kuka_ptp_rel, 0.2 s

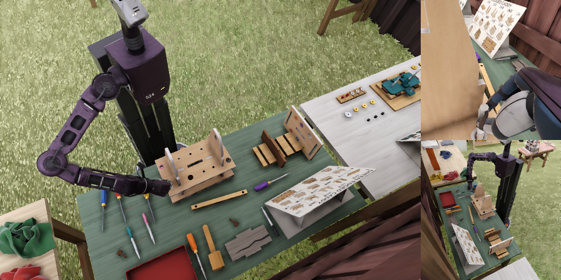R joints 47 71 -86 112 100 -20 -4, 367 -158 198, -26 45 -85, 86 51 1, 3, tips 13 28 104, 14 48 106, 5 38 52, -9 36 47, -18 35 43. Torso joints 872. Base. Camera 795 -295 1300, -37 33 -87, 65 76 1

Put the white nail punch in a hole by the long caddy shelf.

PTP_REL {A1 -2.42, A2 -1.54, A3 0.53, A4 -2.65, A5 2.55, A6 1.07, A7 -4.26}
GRIP(0.0)
